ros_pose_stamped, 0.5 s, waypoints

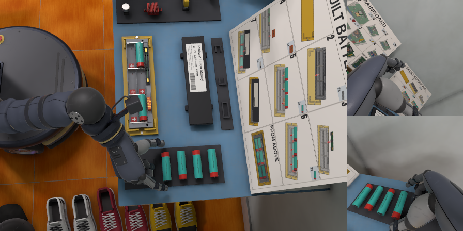R 566 -433 33, 67 3 -74, 5 -100 0, 58, tips 15 -3 125, 15 96 126, 6 43 74, -10 40 66, -22 39 60. L 503 59 348, 46 -89 7, -89 -45 3, 96, tips 15 12 123, 21 -106 124, 4 -106 125, -13 -107 122, -28 -104 102. Base. Camera 538 -544 808, 7 28 -96, 100 -3 7
right_pose: {position: {x: 0.5664, y: -0.4327, z: 0.0333}, orientation: {x: -0.933, y: -0.022, z: -0.358, w: 0.007}}
right_gripper: {position: 0.0577}
right_thumb: {thumb_x: 0.0153, thumb_y: -0.0031, thumb_z: 0.1245}
right_index: {index_x: 0.0152, index_y: 0.0957, index_z: 0.1256}
right_middle: {middle_x: 0.0063, middle_y: 0.0435, middle_z: 0.0744}
right_ring: {ring_x: -0.0100, ring_y: 0.0399, ring_z: 0.0662}
right_little: {little_x: -0.0215, little_y: 0.0393, little_z: 0.0595}
left_pose: {position: {x: 0.5028, y: 0.0586, z: 0.3476}, orientation: {x: 0.588, y: -0.348, z: 0.618, w: 0.389}}
left_gripper: {position: 0.0960}
left_thumb: {thumb_x: 0.0150, thumb_y: 0.0120, thumb_z: 0.1231}
left_index: {index_x: 0.0211, index_y: -0.1057, index_z: 0.1242}
left_middle: {middle_x: 0.0039, middle_y: -0.1062, middle_z: 0.1253}
left_ring: {ring_x: -0.0126, ring_y: -0.1069, ring_z: 0.1215}
left_little: {little_x: -0.0282, little_y: -0.1044, little_z: 0.1022}
base: {forward: 0.0000, left: 0.0000, turn_left: 0.000}

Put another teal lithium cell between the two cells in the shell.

right_pose: {position: {x: 0.5682, y: -0.4334, z: 0.0155}, orientation: {x: -0.928, y: -0.023, z: -0.373, w: 0.011}}
right_gripper: {position: 0.0271}
right_thumb: {thumb_x: 0.0155, thumb_y: 0.0142, thumb_z: 0.1245}
right_index: {index_x: 0.0158, index_y: 0.0785, index_z: 0.1255}
right_middle: {middle_x: 0.0063, middle_y: 0.0435, middle_z: 0.0724}
right_ring: {ring_x: -0.0100, ring_y: 0.0399, ring_z: 0.0642}
right_little: {little_x: -0.0214, little_y: 0.0393, little_z: 0.0579}
left_pose: {position: {x: 0.5026, y: 0.0586, z: 0.3477}, orientation: {x: 0.588, y: -0.348, z: 0.618, w: 0.389}}
